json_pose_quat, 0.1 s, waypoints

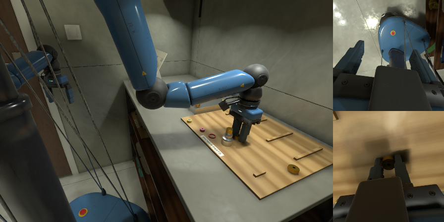R 265 -581 23, 0 0 -100, -75 -66 0, 26. L 242 260 46, 0 0 -100, 25 -97 0, 94. Base. Camera -293 -485 377, 84 29 -46, 33 -94 1
{"right": {"position": [0.265, -0.581, 0.023], "rotation": [0.000, -0.911, 0.412, -0.002], "gripper": 0.026}, "left": {"position": [0.242, 0.260, 0.046], "rotation": [0.001, -0.992, -0.124, 0.001], "gripper": 0.094}, "base": [0.000, 0.000, 0.000]}

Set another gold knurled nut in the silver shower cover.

{"right": {"position": [0.265, -0.581, 0.038], "rotation": [-0.001, -0.911, 0.413, -0.001], "gripper": 0.000}, "left": {"position": [0.242, 0.260, 0.045], "rotation": [0.002, -0.993, -0.121, -0.001]}}
